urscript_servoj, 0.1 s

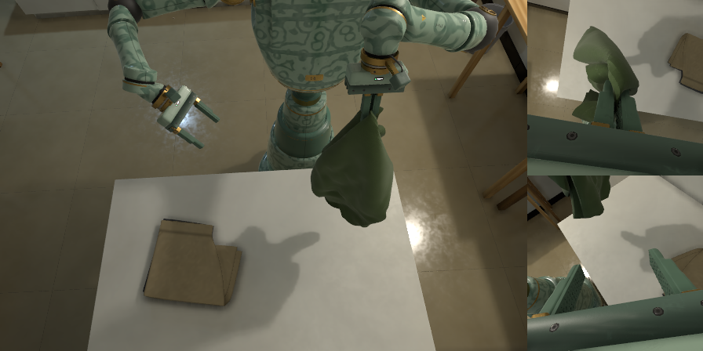R joints 37 84 -34 109 142 -67 -35, 426 -322 451, 33 70 -64, 91 -42 0, 81. L joints 103 17 -69 87 131 -137 118, 506 65 596, 35 0 -94, 1 -100 0, 5. Torso joints 479. Base. Camera 965 -146 1246, -45 -3 -89, 2 100 -4
servoj([0.6455, 1.4662, -0.5921, 1.9079, 2.4796, -1.1764, -0.6076]) # right
rq_move(68) # right
servoj([1.8022, 0.2961, -1.2113, 1.5118, 2.2876, -2.3862, 2.0669]) # left
rq_move(243) # left
set_torso([0.479])
set_base([0.000, 0.000, 0.0000])

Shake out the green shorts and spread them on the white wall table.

servoj([0.6447, 1.4677, -0.5925, 1.9086, 2.4796, -1.1745, -0.6080]) # right
servoj([1.8024, 0.2964, -1.2103, 1.5144, 2.2866, -2.3855, 2.0677]) # left
rq_move(255) # left
set_base([0.000, 0.000, 0.0001])
